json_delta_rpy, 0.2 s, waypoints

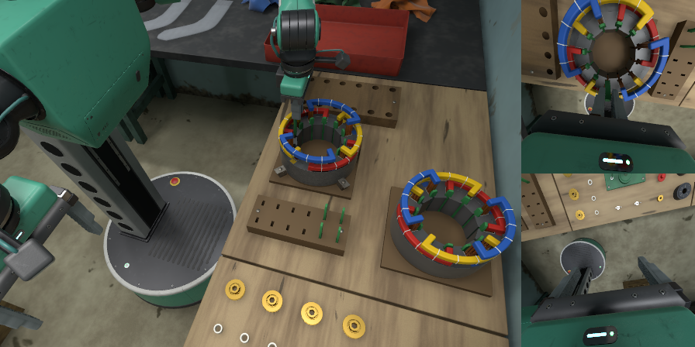R 372 -397 361, 0 0 -100, 0 -100 0, 110. L 525 124 170, 0 -1 -100, 2 -100 1, 12. Base. Camera 679 -437 729, -26 53 -81, 94 32 -9

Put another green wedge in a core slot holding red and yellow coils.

{"right": {"rotation": {"roll": 0.0, "pitch": -0.1, "yaw": 0.0}}, "left": {"position": {"x": -2.7, "y": -0.5, "z": -8.3}, "rotation": {"roll": 0.0, "pitch": 0.1, "yaw": 0.0}, "grip": 0.07}}
